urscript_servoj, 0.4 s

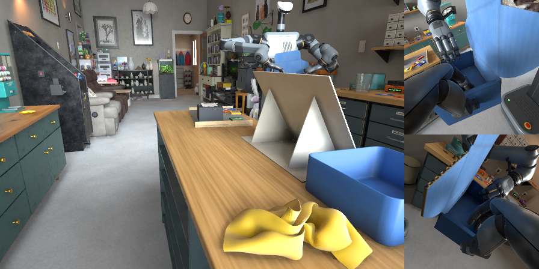R joints 53 71 -61 116 114 -49 -52, 479 -99 971, -1 15 -99, -5 99 15, 37, tips 17 20 124, 26 73 124, 6 73 125, -15 73 121. L joints 31 35 -22 102 90 -100 -33, 470 114 971, -38 0 -93, 0 100 0, 3, tips 18 -34 123, 24 -54 125, 6 -54 124, -13 -54 120. Torso joints 714. Base. Camera 2341 -555 1096, -96 -4 -27, -4 100 -1
servoj([0.9201, 1.2412, -1.0602, 2.0300, 1.9983, -0.8638, -0.9067]) # right
rq_move(158) # right
set_thumb([0.017, 0.020, 0.124]) # right
set_index([0.026, 0.073, 0.124]) # right
set_middle([0.006, 0.073, 0.125]) # right
set_ring([-0.015, 0.073, 0.121]) # right
servoj([0.5338, 0.6170, -0.3773, 1.7794, 1.5685, -1.7523, -0.5753]) # left
rq_move(247) # left
set_thumb([0.018, -0.034, 0.123]) # left
set_index([0.024, -0.054, 0.125]) # left
set_middle([0.006, -0.054, 0.124]) # left
set_ring([-0.013, -0.054, 0.120]) # left
set_torso([0.714])
set_base([0.000, 0.000, 0.0000])

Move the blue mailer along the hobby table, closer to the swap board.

servoj([0.8907, 1.1966, -1.0979, 2.0027, 1.9469, -0.8178, -0.9264]) # right
rq_move(157) # right
set_middle([0.006, 0.074, 0.125]) # right
servoj([0.5343, 0.6173, -0.3744, 1.7784, 1.5722, -1.7532, -0.5761]) # left
rq_move(255) # left
set_thumb([0.024, -0.071, 0.105]) # left
set_index([0.022, -0.026, 0.109]) # left
set_middle([0.006, -0.045, 0.120]) # left
set_ring([-0.013, -0.049, 0.118]) # left
set_base([0.000, 0.000, -0.0003])
